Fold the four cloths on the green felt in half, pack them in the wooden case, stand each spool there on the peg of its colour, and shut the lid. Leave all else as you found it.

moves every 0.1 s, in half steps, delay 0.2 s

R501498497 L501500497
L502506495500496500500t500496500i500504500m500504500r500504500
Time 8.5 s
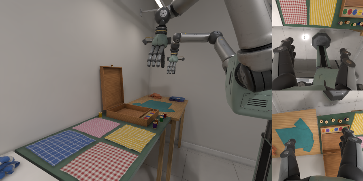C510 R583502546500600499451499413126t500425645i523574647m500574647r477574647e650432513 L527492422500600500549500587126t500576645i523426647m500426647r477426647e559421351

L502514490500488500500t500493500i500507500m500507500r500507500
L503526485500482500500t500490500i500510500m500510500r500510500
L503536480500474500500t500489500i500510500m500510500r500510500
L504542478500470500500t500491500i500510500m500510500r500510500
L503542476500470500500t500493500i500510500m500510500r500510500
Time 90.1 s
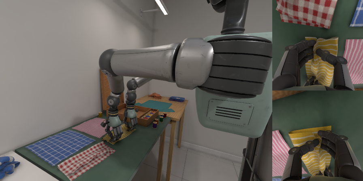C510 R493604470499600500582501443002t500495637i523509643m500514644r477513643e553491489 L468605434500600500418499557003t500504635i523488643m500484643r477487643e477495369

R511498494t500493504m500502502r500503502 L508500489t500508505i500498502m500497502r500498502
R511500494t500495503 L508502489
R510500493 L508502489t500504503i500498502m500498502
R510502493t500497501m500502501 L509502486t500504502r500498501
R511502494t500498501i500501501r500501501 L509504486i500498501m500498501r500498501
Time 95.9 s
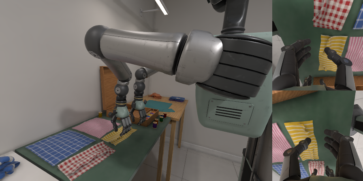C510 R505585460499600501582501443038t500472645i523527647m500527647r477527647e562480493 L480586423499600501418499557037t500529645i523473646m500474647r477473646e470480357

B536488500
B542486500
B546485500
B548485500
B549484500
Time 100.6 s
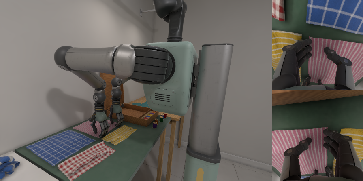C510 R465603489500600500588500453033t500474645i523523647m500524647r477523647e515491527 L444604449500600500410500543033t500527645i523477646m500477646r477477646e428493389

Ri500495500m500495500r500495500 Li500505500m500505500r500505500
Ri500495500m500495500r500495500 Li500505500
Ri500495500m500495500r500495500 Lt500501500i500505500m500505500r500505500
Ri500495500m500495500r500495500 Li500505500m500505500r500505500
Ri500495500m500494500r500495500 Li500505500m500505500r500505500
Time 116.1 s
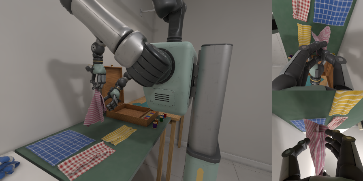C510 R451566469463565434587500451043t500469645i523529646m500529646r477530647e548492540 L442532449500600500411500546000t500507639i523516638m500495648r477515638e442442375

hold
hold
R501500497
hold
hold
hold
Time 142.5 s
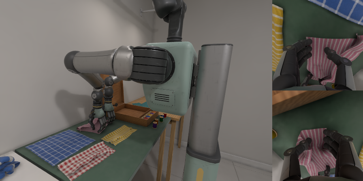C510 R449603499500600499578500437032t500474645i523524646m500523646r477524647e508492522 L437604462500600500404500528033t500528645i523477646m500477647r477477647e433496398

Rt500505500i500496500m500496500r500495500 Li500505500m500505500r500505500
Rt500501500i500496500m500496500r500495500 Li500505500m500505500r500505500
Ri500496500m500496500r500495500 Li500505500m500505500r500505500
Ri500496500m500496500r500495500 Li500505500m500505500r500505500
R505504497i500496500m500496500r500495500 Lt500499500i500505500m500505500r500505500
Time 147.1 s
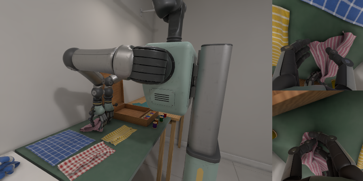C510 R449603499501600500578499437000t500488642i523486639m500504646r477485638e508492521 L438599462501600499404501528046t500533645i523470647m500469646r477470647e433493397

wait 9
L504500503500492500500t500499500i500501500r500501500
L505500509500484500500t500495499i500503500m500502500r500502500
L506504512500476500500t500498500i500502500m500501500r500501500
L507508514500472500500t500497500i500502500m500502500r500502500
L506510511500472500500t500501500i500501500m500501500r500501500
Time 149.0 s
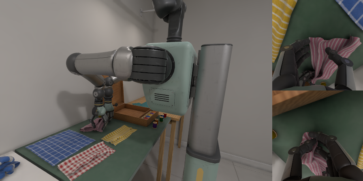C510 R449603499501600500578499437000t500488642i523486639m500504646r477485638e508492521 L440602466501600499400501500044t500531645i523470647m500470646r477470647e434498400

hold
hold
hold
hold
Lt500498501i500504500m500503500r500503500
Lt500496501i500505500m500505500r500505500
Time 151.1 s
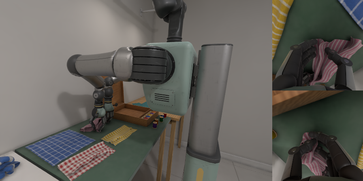C510 R449603499501600500578499437000t500489642i523486639m500504646r477485638e508492521 L439604466500600499400500499023t500530645i523491647m500489647r477491647e435499400

L504506498i500506500m500505500r500506500
Lm500505500r500506500
Lt500499500m500505500
Li500502499m500501500r500501499
Lt500485496i500508496m500506497r500506496
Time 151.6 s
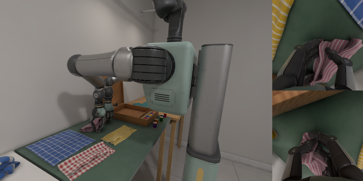C510 R449603499501600500578499437000t500489642i523486639m500504646r477485638e508492521 L439604466500600499400500499017t500530645i523498647m500496647r477498647e435499401

Lt500473490i500514492m500512493r500512493
Lt500466485i500517491m500516491r500516491
Lt500474487i500511493m500513493r500513493
Li500506497m500515493r500508496
Lt500477489i500501499r500505498
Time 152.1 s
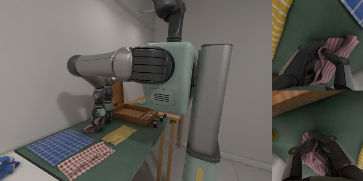C510 R449603499501600500578499437000t500489642i523486639m500504646r477485638e508492521 L439605466501600499400501499000t500516641i523513640m500500644r477510640e435500401

Lt500478489
Lm500517492
Lm500518492
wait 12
R503488496500498500500 L502488495500504500500
R504472495500496500500 L501472493501508502500
R506454495501494502500t500523486i500499499m500478489e509466504 L497454490501510502500t500479489m500520490
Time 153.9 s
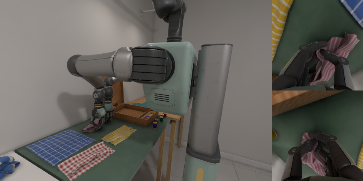C510 R449603498501600500578499437000t500489642i523486639m500504646r477485638e508492521 L439604466501600499400501500000t500514641i523515638m500498646r477513640e435500400

R510442493501492502500 L496442488501512502500
R512438492500490500500m500476488 L497438486502514499500e492452484
R513438491500490500500i500499500 L497438486500516500500e494454485
R513440491500492500500 L501440484500516500500e496458484
R517442489499494498500 L503442480500516500500e494464480
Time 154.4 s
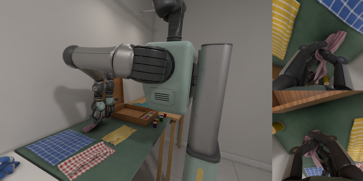C510 R451589497500600500583500444000t500493640i523485638m500507648r477487640e511483523 L439590464500600500401500512000t500511640i523515638m500497647r477512640e433490397

R519438488500494500500 L505438479500516500500e494464480
R519440485500494500500t500518489 L507440478500516500500e502448481
R519440485500494500500 L509442478500516500500e508440485
R520440487499494498500m500474487 L510442479500516500500e507448483
R519440488499496498500 L510442479500514500500
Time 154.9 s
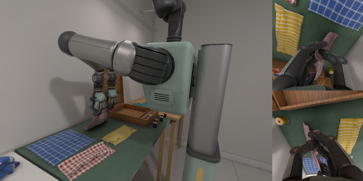C510 R456574494499600500586501449000t500495640i523485638m500507649r477488640e517474524 L440574459500600500404500527000t500510640i523515638m500496648r477512641e432478391

R519442488500498500500 L508442480500512500500
R520442487 L509442482499512498500e514448484
R521442489499498498500e518458491 L510444481497512499500e519442485
R520448490e515452485 L513450482498510501500
R518458491502500499500e512464489 L510458484500508500500
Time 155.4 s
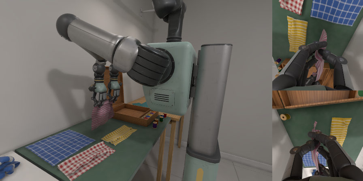C510 R461558491499600500588501453000t500495639i523485638m500508649r477488640e523465525 L443558455500600500408500540000t500510640i523515638m500496648r477512641e434464385

R514470493502500499500 L507468487500506500500
R509478495 L503478489500504500500
R504488500 L501490493
hold
hold
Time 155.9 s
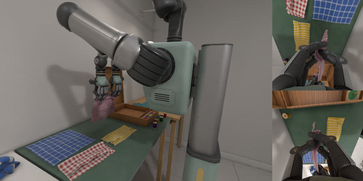C510 R464549489500600500589500454000t500495639i523484638m500508649r477489641e527456523 L445549453500600501412500547000t500510640i523515638m500496648r477512641e436455382

hold
hold
hold
hold
hold
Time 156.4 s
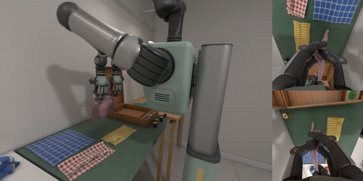C510 R464548489500600500589500454000t500495639i523484638m500508649r477489641e527456523 L445549453500600500412500547000t500510640i523515638m500496648r477512641e436455382

hold
hold
hold
hold
hold
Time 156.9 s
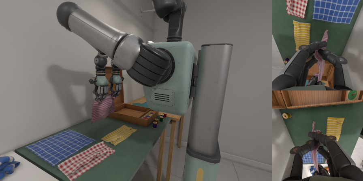C510 R464548489500600500589500454000t500495639i523484638m500508649r477489641e527456523 L445549453500600500412500547000t500510640i523515638m500496648r477512641e436455382

R490500507 L486502503
R475504513 L472504512
R463508519 L461508520
R454512524 L455512526
R450516526 L455514526500500500500
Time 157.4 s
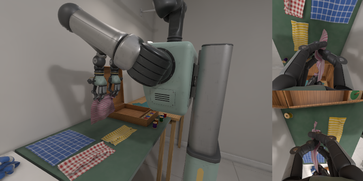C510 R460549490500600500589500454000t500495639i523484638m500508649r477489641e525456522 L441549455500600500411500547000t500510640i523515638m500496648r477512641e437456383

R449518524 L455516526
R452520525 L457518525
R453524527e459516478 L460520523
R452528525 L460524523
R452532525 L460528523
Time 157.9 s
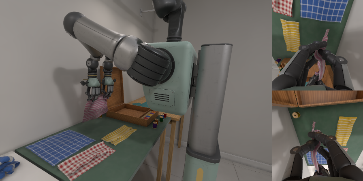C510 R447554497501600500589499454000t500495639i523484638m500508649r477488640e516460518 L429554463500600500412500547000t500510640i523515638m500496648r477512641e438460390

R462536522 L468532517
R475538513 L480532510
R491540505 L497538499
R502540499 L513542491
R510542493 L523548484
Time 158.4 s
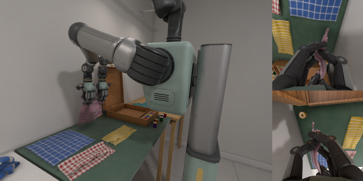C510 R436564503500600499589499454000t500496639i523484638m500508649r477488640e507466513 L420562468500600500412500547000t500510640i523515638m500496648r477512640e439467398

R512544492 L528550481
R514546493 L532552479e488524495
R516544492 L532548479e490520494
R522542491 L532548479
R529542487 L531546477
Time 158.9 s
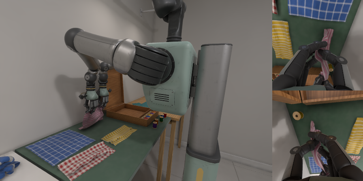C510 R438576501500600500589500454000t500496639i523484638m500508649r477488640e506473515 L427576464500600500412500547000t500510640i523515638m500496648r477513640e436473396

R536542482 L532544475
R541540479 L530540475
R544540477e508516512 L531540477
R544536477 L531538477
R546532476 L531534477
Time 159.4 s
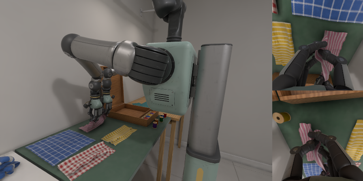C510 R448589496500600500589500454000t500496639i523484638m500508649r477489641e508480520 L436590459500600500412500547000t500510640i523515638m500496648r477513640e433480394

R548530475 L529530478
R546526476 L526528480
R547526473 L527528479
R542522476 L525524483
R536518482 L521520484
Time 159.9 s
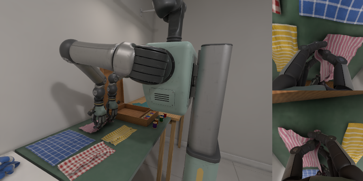C510 R459597491500600500589500454000t500496639i523484638m500508649r477489641e511483523 L443598455500600500412500547000t500510640i523515638m500496648r477513640e431485393

R527514486 L518516486
R520510490 L511510490
R511504494 L505504493
R505500497
hold
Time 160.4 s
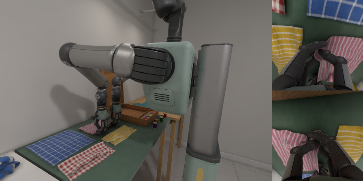C510 R466602487500600500589500454000t500496639i523484638m500508649r477489641e513486525 L447603452500600500412500547000t500510640i523515638m500496648r477513640e431488393

hold
Rm500474487 Li500500501
Rt500508495i500510504m500485492r500506501 Lt500491495i500490504m500511493r500493501
Rt500489503i500525508m500505497r500522505 Lt500507502i500473508m500491498r500479505
Rt500476506i500536508m500519498r500535506 Lt500519505i500462508m500478499r500467506
Rt500472506m500521498r500529504 Lt500523506i500468505m500478499r500464505
Ri500521502r500521502 Lt500517503i500478501m500482500r500476502
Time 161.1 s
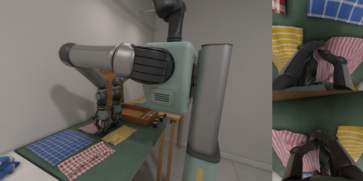C510 R466602487500600500589500454000t500495639i523494642m500509649r477495642e513487525 L447603452500600500412500547000t500509640i523506642m500494647r477506642e431489393

Rt500490501i500514500m500508499r500512500 Li500488500
Rm500502500 Lt500503500i500494500
Lm500499500
hold
hold
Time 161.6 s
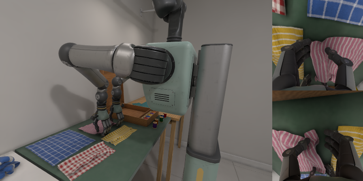C510 R466602487500600500589500454042t500470645i523527647m500529646r477528647e513487525 L447603452500600500412500547042t500531645i523472646m500471646r477472647e431488393

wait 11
R503480496 L503480496
R503462496 L503462496
R497456499 L496456497
R489460506 L488460502499500498500e503472496
R468468517 L463468515
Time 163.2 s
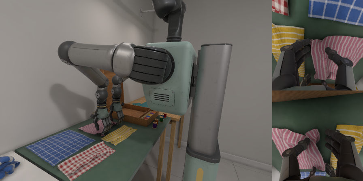C510 R466598487500600500589500454042t500469645i523529646m500529647r477529646e514484525 L447599452500600500411500547042t500531645i523471646m500471646r477471647e430486392

R449476531499500498500 L442478528
R443486534 L435488531
R442494532 L436494529499500498500
R446500530 L441500526
R451504528500500500500 L444504527500502500500
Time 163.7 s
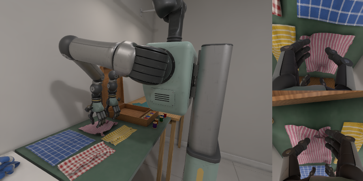C510 R456590493501600499589499454042t500469645i523529646m500529647r477529646e512481523 L436591457501600500411501547042t500531645i523471646m500471646r477471647e432482393

R454510528 L446512526500502500500
R454516528502500499500 L446518526
R458520524501500497500 L451520523500502500500
R464518518 L460520518
R475516513 L471516513500500500500
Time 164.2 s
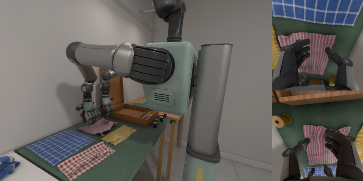C510 R442593501502600499588498453042t500469645i523529646m500529647r477529646e505484517 L420594465502600499412502547042t500531645i523471646m500471646r477471647e435487400

R484510508 L482512509
R493504504 L493504504
L499500498
hold
hold
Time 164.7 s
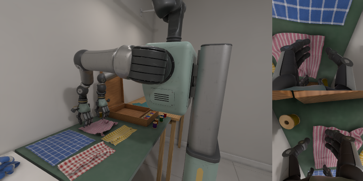C510 R435597505503600498588497453042t500469645i523529646m500529647r477529646e499489513 L412598469503600498412503548042t500531645i523471646m500471646r477471647e440493407

hold
hold
L503500496
L504498495
hold
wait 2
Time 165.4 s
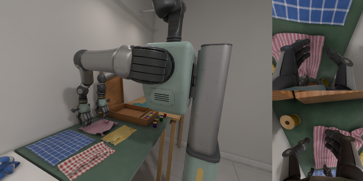C510 R435597505503600499588497453042t500469645i523529646m500529647r477529646e499489513 L413598469502600498412503548042t500531645i523471646m500471646r477471647e439493407

R503504496500502500500t500503500i500497500m500496500r500497500 L501504497t500497500i500503500m500503500r500504500e505522504
R503510496500506500500t500505500i500495500m500495500r500495500 L499510498500502500500t500495500i500505500m500504500r500505500e504530507
R500514496500510500500m500495500e490514494 L498516496m500504500r500505500e508528507
R501516497500512500500t500501500i500500501m500499500r500501500 L498516496t500499500i500500501m500501500r500501500e509526509
R503518496500508500500t500507498i500497499m500496499r500497499 L501518497t500493498i500503499m500503499r500504499
R504522495500504500500t500501500i500499500m500499500r500499500 L504520495t500499500i500501500m500501500r500501500
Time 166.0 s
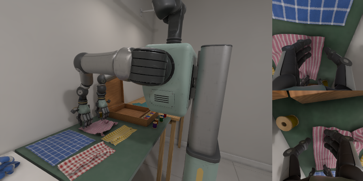C510 R435599504503600498586497450034t500473645i523525646m500525647r477525646e499490513 L412600469502600498413503549035t500527645i523475646m500474646r477475647e440497407

R501512497t500503500i500498500m500498500 L503512496t500498500i500502500r500501500
R501508497t500509498i500495499m500495499r500496499 L503508496t500492498i500505499m500504499r500504499
Rt500500501i500499500m500501500r500499500 Lt500486496i500509498m500508499r500508498
Rm500501500 L504508495t500488496i500507498
Rt500496502 Lt500507503i500497501m500498501r500497501
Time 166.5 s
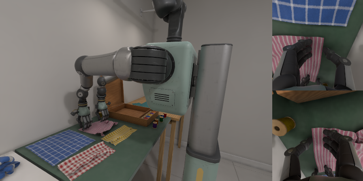C510 R435603504502600498584497446027t500477644i523523646m500522646r477524646e498493512 L412604469502600499413502549029t500523644i523477646m500476646r477478646e440500408

Rt500495501 Lt500511504i500494502r500493502
Rt500495501 Li500493502m500495502r500492502
Lt500509503i500494502r500493502
Rt500494501 Lt500510503i500494502
Lt500510503
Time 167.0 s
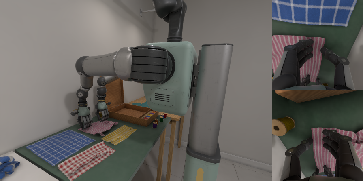C510 R435603504502600498584497446027t500478644i523523646m500522646r477523646e498493512 L412604469502600498413503549022t500518643i523479646m500479646r477479646e441500408

Rt500494502 L503504496t500513502i500493501m500494501r500493501
Rt500494502 L503500496502500499500t500516502i500491501m500492501r500491501
L499496498503500501500t500515502i500491500m500496500
Rt500494502 L497496499t500513502i500497500m500500499r500499500
L497496499i500502499r500503499
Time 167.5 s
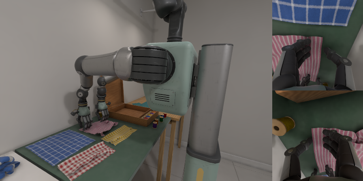C510 R435603504502600498584497446028t500476644i523523646m500522646r477523646e498493512 L412603469502600499413502549039t500529645i523471647m500472647r477470648e440500407

Rt500494502 L499498498t500504500i500504499r500504499
Rt500494502 L499502498t500497499
L502506499t500492499i500502500
Rt500494502 L504508498t500491499
L504510495t500491499
